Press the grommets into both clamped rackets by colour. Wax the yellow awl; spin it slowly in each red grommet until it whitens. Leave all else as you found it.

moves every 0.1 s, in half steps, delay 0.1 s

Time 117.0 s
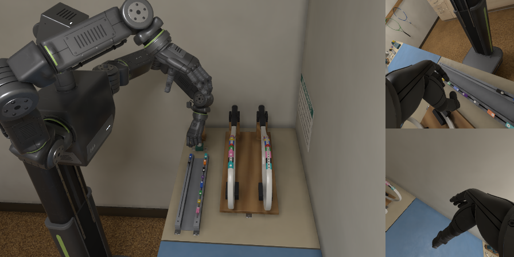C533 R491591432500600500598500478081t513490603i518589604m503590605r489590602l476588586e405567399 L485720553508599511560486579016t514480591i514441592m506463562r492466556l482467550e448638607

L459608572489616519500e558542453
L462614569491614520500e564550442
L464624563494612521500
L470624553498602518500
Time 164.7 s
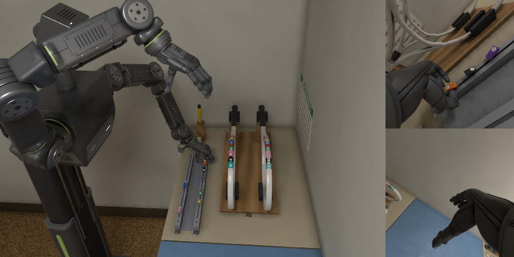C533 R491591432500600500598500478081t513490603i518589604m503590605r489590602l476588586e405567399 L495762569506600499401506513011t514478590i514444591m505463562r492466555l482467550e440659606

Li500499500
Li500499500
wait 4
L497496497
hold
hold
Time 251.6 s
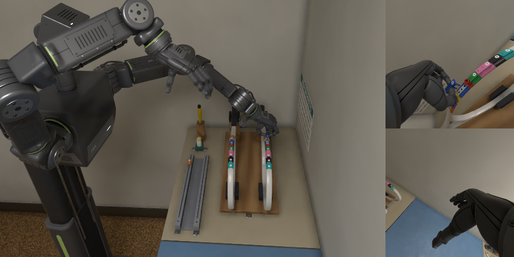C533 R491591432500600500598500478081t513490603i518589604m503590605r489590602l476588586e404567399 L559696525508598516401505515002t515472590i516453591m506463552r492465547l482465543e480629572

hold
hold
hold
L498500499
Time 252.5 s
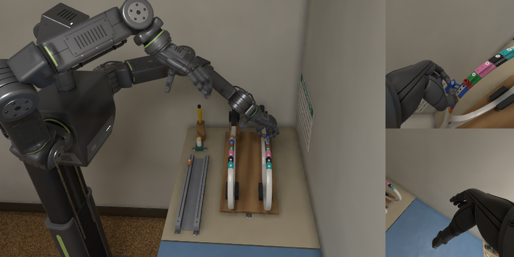C533 R491591432500600500598500478081t513490603i518589604m503590605r489590602l476588586e404567399 L559697525509598516401507513002t515472590i516453591m506463552r491464547l482465543e480631571

L498514499
L496514499
L496514499
L496512501
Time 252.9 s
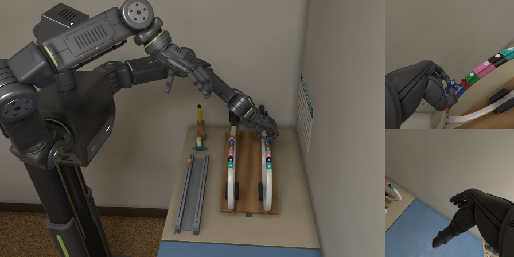C533 R491591432500600500598500478081t513490603i518589604m503590605r489590602l476588586e404567399 L559699525511598514401510510002t515472590i516453591m506463552r491464547l482465543e480632571

L497512501
L497512501
L498514499
L498514499
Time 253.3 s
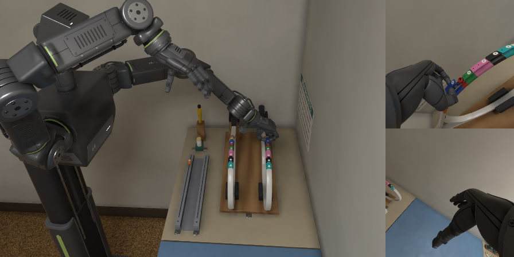C533 R491591432500600500598500478081t513490603i518589604m503590605r489590602l476588586e404567399 L559701525511598514401510511002t515472590i516453591m506463552r491464547l482465543e480633571

hold
hold
L498498499
hold
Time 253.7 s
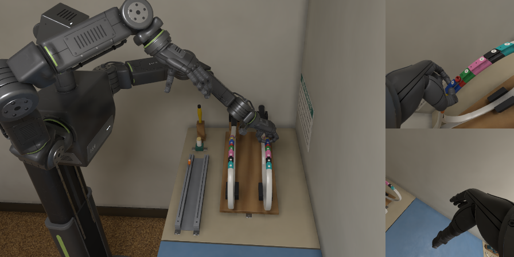C533 R490591432500600500598500478081t513490603i518589604m503590605r489590602l476588586e404567399 L559703524511598514401510510002t515472590i516453591m506463552r491464547l482465543e480634570

hold
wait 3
Lt501495499i500505498
Lt500498499i500502499
Lt500501500i500499500
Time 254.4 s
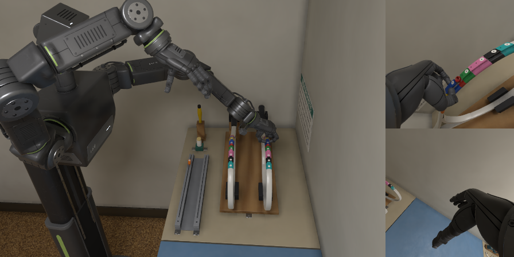C533 R491591432500600500598500478081t513490603i518589604m503590605r489590602l476588586e404567399 L559703524511598514401510510002t515472590i516453591m506463552r491464547l482465543e480634570

Lt500501500
Lt500502500i500498500
Lt500503500i500498500
Lt500506500i500493500m500500502r500501501l500500501
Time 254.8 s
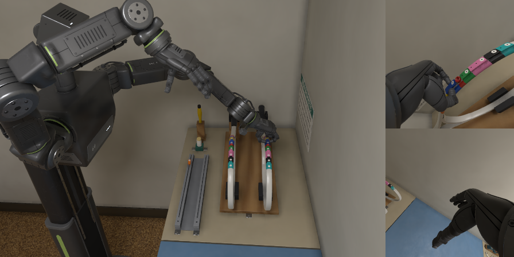C533 R491591432500600500598500478081t513490603i518589604m503590605r489590602l476588586e404567399 L559703524511598514401510511005t514474590i515451592m506463552r491464547l482465543e480634570

Lt500507500i499491500m500501505l500500502
Lt500503500m500500505r500502505l501502504
Lm500500505r500501503l500501503
Lm500500505r500501506l501502503
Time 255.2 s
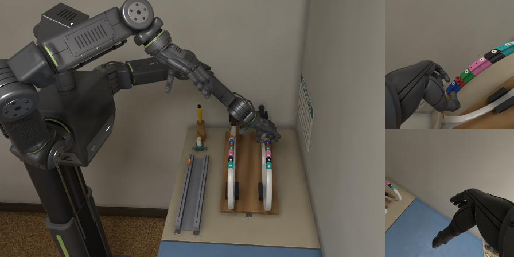C533 R491591432500600500598500478081t513490603i518589604m503590605r489590602l476588586e404567399 L559703524511598514401510510015t514481590i515443592m506463556r491465548l481465544e480634570

L496494501l501501502
L497490501l501501502
L497482501m500500501r500500502
L494472500l500500501
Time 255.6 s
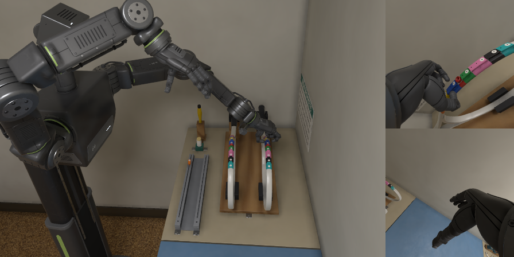C533 R491591432500600500598500478081t513490603i518589604m503590605r489590602l476588586e404567399 L559703524511598514401510511015t514480590i514441592m505463561r491466554l482468549e480634571

L479458505
L458444510501506503500
L424438521502528507500
L396440534502552511500
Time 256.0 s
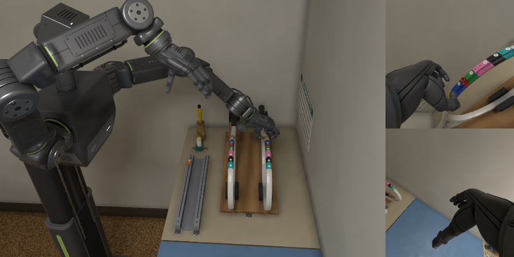C533 R491591432500600500598500478081t513490603i518589604m503590605r489590602l476588586e404567399 L558698525511598514401510511015t514480590i514441592m505463562r491466556l482468550e479632574

L373452545503576516500e417462616
L362466552504590523500e407474613
L360484555506600525500e406484600
L362500556507604526500
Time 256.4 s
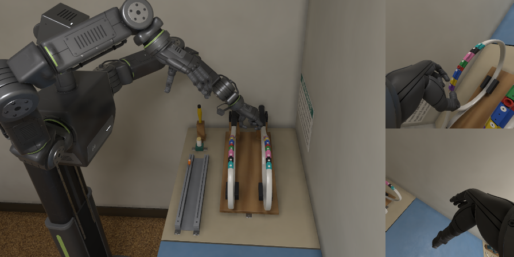C533 R491591432500600500598500478081t513490603i518589604m503590605r489590602l476588586e404567399 L543690530509599513407504537015t514480590i514441592m505463562r491466556l482468550e467626591

L371514555507608526500
L376528555508610524500
L382540555509612522500
L386550556508612520500
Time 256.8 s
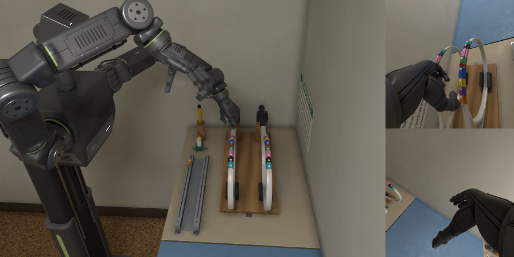C533 R491591432500600500598500478081t513490603i518589604m503590605r489590602l476588586e405567399 L520691541503599516447488584015t514480590i514441592m505463562r491466556l482468550e454627603

L392560556506614519500
L398568556504614518500
L407578555499614519500e505518498
L412588555499612521500e517518489
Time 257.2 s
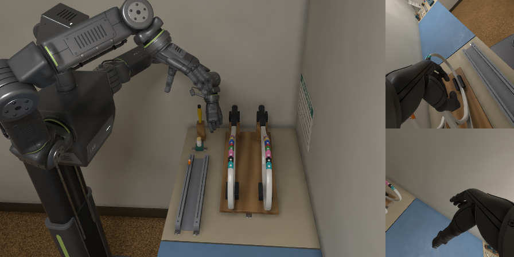C533 R491591432500600500598500478081t513490603i518589604m503590605r489590602l476588586e405567399 L503700550504598518505481598015t514480590i514441592m505463562r491466556l482468550e449631607

L419596553496612522500e534518478
L423602553495612524500
L428608550495610526500
L433616548497608526500
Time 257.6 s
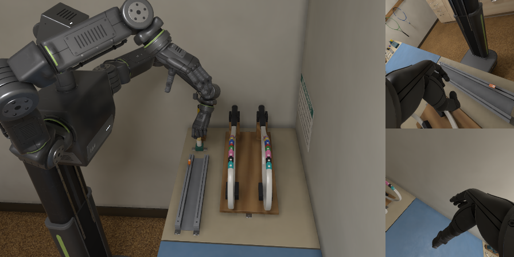C533 R491591432500600500598500478081t513490603i518589604m503590605r489590602l476588586e405567399 L492712557504599516555485582015t514480590i514441592m505463562r491466556l482468550e452634605

L439624546501606526500
L444630541504604525500e569560429
L452634538505598521500e562566425
L461632530505588517500e555572420
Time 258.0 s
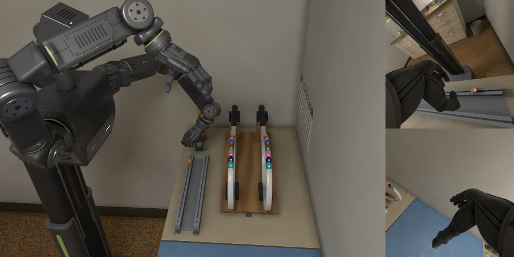C533 R491591432500600500598500478081t513490603i518589604m503590605r489590602l476588586e405567399 L481733566497599514595498531015t514480590i514441592m505463562r491466556l482468550e461641597

L471614521505564510500e537568433
L479594511502540505500e524560445
L487566506502520501500
L493544502
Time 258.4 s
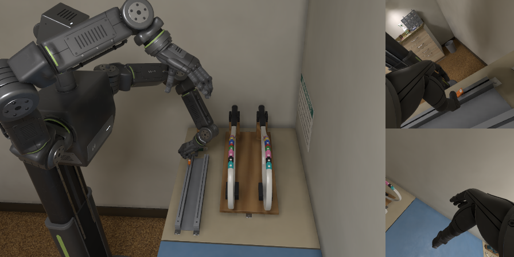C533 R491591432500600500598500478081t513490603i518589604m503590605r489590602l476588586e405567399 L476753570496598518600506492015t514480590i514441592m505463562r491466556l482468550e468652586

L497530501
L497522501t500498501i500503500
L498520499t500498500i500502499
L498518499t500495499i500505498m500500498r500500498l500499499
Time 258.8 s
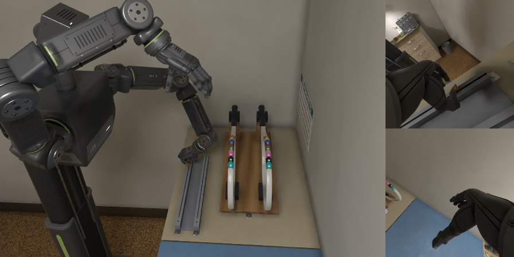C533 R491591432500600500598500478081t513490603i518589604m503590605r489590602l476588586e405567399 L475759571496598518599506488015t514480590i514441592m505463562r491466556l482468550e469656582

L498514499t499500500i500501500m500500501r501500500l500500501
L498508499t500499500i500502500m499500500r500500499l501500500
L498504499i500499501m500500501r500500501l501500501
hold
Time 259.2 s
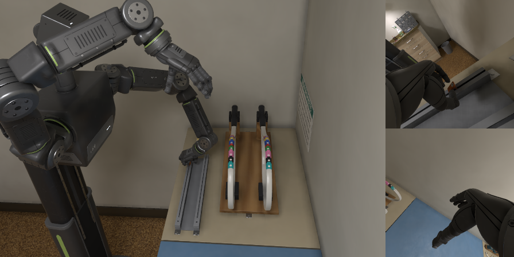C533 R491591432500600500598500478081t513490603i518589604m503590605r489590602l476588586e405567399 L475762571497598518599506488011t514477590i515445591m505463562r492466555l482467550e469658581

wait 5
L499498497
hold
hold
Lt500495500i500505500
hold
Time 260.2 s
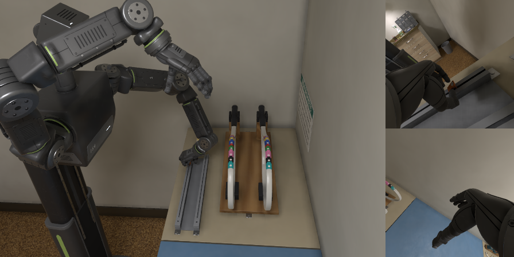C533 R491591432500600500598500478081t513490603i518589604m503590605r489590602l476588586e405567399 L475762570497598518599505488010t514477590i515444592m506463562r492466556l482467550e469659581

Li500505500
Li500505500
Li500505500
Lt500502500i500501499
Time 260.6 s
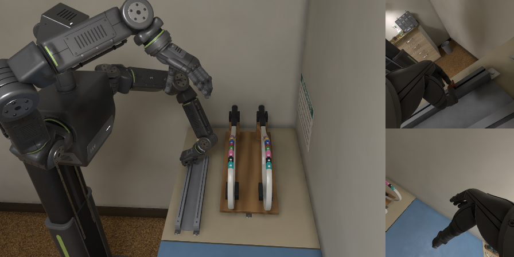C533 R491591432500600500598500478081t513490603i518589604m503590605r489590602l476588586e405567399 L475762570497598518599505488003t514472590i515450592m506463562r492466556l482467550e469659581

Lt501499498i501503497m500500499r500500498l500500499
Lt501496497i501504497m500500497l500500498
L496496499r500500497
L496492499500502500500t500495498i500504499m500500497l501500498
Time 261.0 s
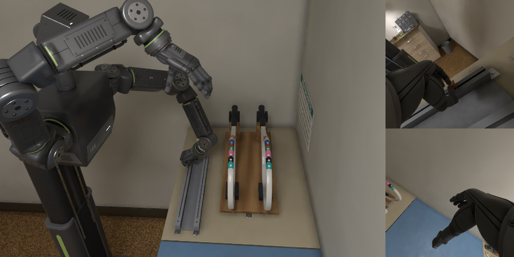C533 R491591432500600500598500478081t513490603i518589604m503590605r489590602l476588586e405567399 L475762570497598518599505488003t515473589i516452591m506463560r492466554l482467549e469659581

L498484499t500495499m500500497r500500498l501500498
L498478499r500500498
L500464500500496500500i501505498m500500497r500500498l500500498
L503444499500488500500i501506498r500500498l500500498
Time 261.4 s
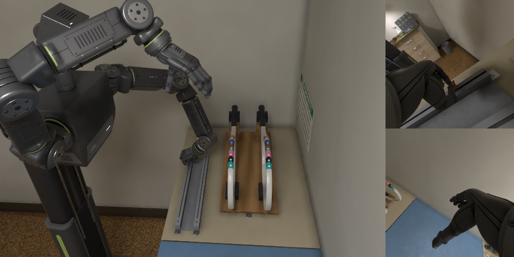C533 R491591432500600500598500478081t513490603i518589604m503590605r489590602l476588586e405567399 L475760570497598518599505487002t515472590i515452592m506463557r492467552l483467547e469657582

L508420495499466496500e489446543
L516396491500434494500t500497499i500503499m500500498r500500498l500500498
L524386487502412490500t500501502i500499502m500500507r500500506l500500505
L521410489501424492500t500498502i500501502
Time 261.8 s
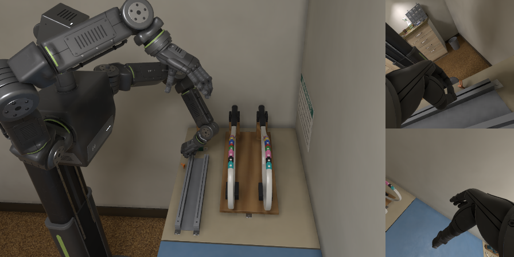C533 R491591432500600500598500478081t513490603i518589604m503590605r489590602l476588586e405567399 L477747570496598517600503508000t515468588i516457590m506463554r492467549l482467545e467650588

Lt500497502
Lt500496501
Lt500499500i500502499
Lt500498498i500504498m500500499r500499498l500500499
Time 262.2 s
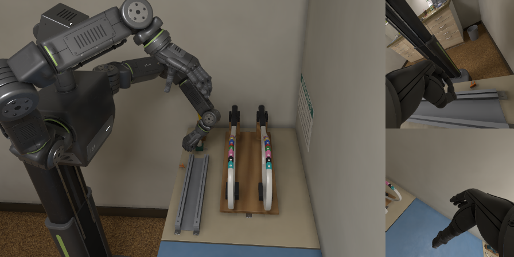C533 R490590432500600500598500478081t513490603i518589604m503590605r489590602l476588586e405567399 L479739569494599516594500534000t515466591i516457592m506463562r492467556l482467550e462644595

Lm500500498r500500498l500500498
Li501503498m500500497r500500497
hold
Lt501502505i499495506
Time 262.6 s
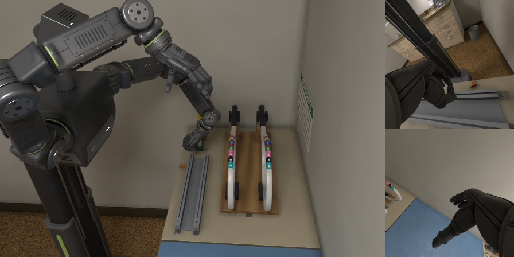C533 R491591432500600500598500478081t513490603i518589604m503590605r489590602l476588586e405567399 L479739568494598516594500535000t514467590i516458592m506463560r492466554l482467548e462644595

Lt500513512i497479514m500500501r499500500
Lt494532514i496465513m499500503r500500501
Lt497537508i498462505r500500502l500500501
Lt501527501i500477499m500500502
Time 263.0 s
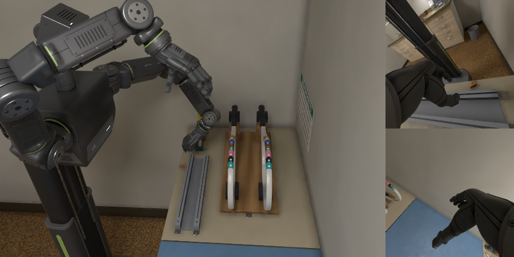C533 R491591432500600500598500478081t513490603i518589604m503590605r489590602l476588586e405567399 L479739568494598516594500535029t512489605i513429607m505463561r492467553l482467548e462644595

Lt502514497i500488497r500500502l500500502
Lt501507498
hold
Lt500498501i500503501
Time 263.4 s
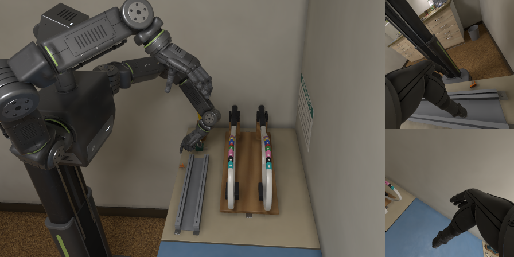C533 R491591432500600500598500478081t513490603i518589604m503590605r489590602l476588586e405567399 L479739568494598516594500534059t513509603i513412604m505463562r492467555l482467550e462644595

L487506506499500497500t500488501i500512501
L473518516498502495500t500484501i500517501
L457534525493504491500i500513500
L448546532488506485500t499489500i500512500
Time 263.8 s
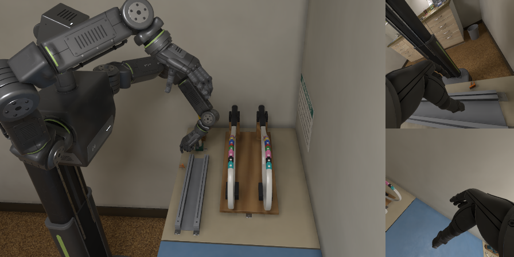C533 R491591432500600500598500478081t513490603i518589604m503590605r489590602l476588586e405567399 L477740570495599515594499534039t513497605i513426605m505463562r492467556l482467550e461644596

L443556532483506481500t500488500i500513500
L446562531482506479500t500487500i500512500
L454566526485506482500t500490500i500512500
L467564520488504485500t500491500i501510500
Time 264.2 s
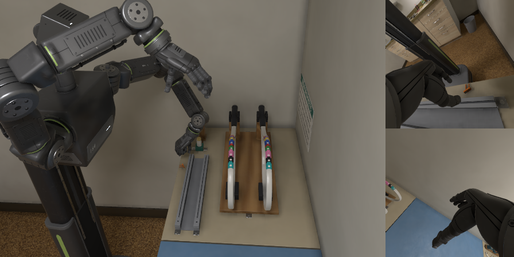C533 R490590432500600500598500478081t513490603i518589604m503590605r489590602l476588586e405567399 L471748574503600508595494532021t513485605i513439605m505463562r492467556l482467550e455646601

L481550510t500491500i500505500
Lt500496500i500503500
Lt500496500
Lt500496499i501505499l500500499
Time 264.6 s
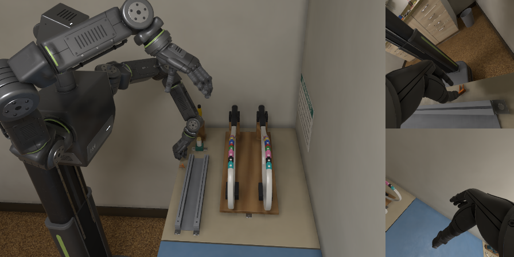C533 R491591432500600500598500478081t513490603i518589604m503590605r489590602l476588586e405567399 L467757576510599503595490531006t513475605i513448605m506463562r492467556l482467550e453649602

Lt500499500i500501500l501500500
Lt500499500
hold
L498502499i500499500
L498506499
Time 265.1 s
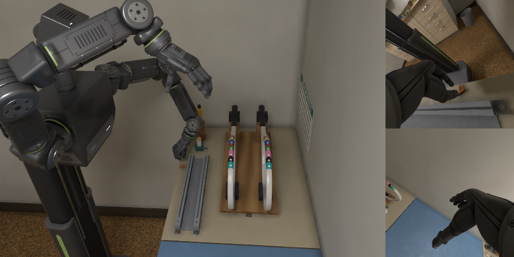C533 R491591432500600500598500478081t513490603i518589604m503590605r489590602l476588586e405567399 L467757576510599503595490531003t513473605i513450605m506463562r492467556l483467550e453649602

L498510499500502500500
L498512499
L498514499
L498514499
